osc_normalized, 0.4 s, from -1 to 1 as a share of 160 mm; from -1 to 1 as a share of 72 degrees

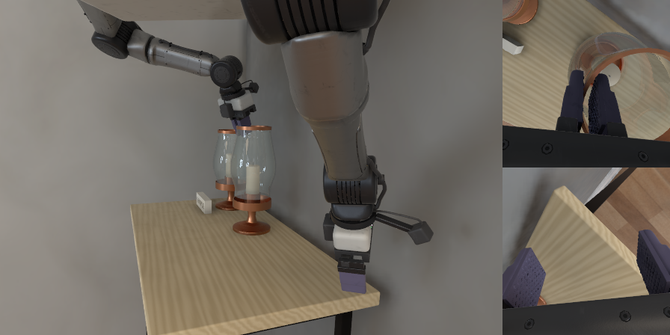R 34 -301 92, 39 -16 -91, -89 18 -41, 94. L 447 -20 288, 31 -23 -92, -60 -80 0, 10. Base. Camera -573 -208 351, 97 16 -16, 16 -99 2

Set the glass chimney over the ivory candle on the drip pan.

[0.000, 0.000, 0.000, 0.000, 0.000, 0.000, -1.00, 0.000, -0.003, -0.085, 0.000, 0.000, 0.000, 1.00, 0.000, 0.000, 0.000]
